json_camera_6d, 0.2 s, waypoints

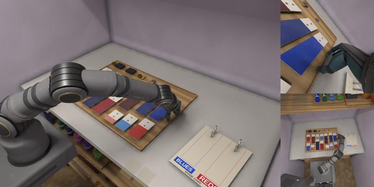R 142 97 890, 4 78 62, 64 -50 59, 27, tips 17 11 105, 15 65 106, 5 37 56. Base. Camera 651, -4 -79 -62
{"arm": {"position": [0.142, 0.097, 0.890], "rotation": [-0.767, -0.376, 0.520, 0.641, -0.497, 0.585], "gripper": 0.027, "thumb": [0.017, 0.011, 0.105], "index": [0.015, 0.065, 0.106], "middle": [0.005, 0.037, 0.056]}, "base": [0.000, 0.000, 0.000]}

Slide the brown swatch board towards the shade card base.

{"arm": {"position": [0.146, 0.094, 0.882], "rotation": [-0.757, -0.376, 0.534, 0.652, -0.491, 0.578], "gripper": 0.039, "thumb": [0.013, 0.004, 0.105], "index": [0.013, 0.076, 0.106], "middle": [0.005, 0.037, 0.058]}, "base": [0.000, 0.001, 0.000]}
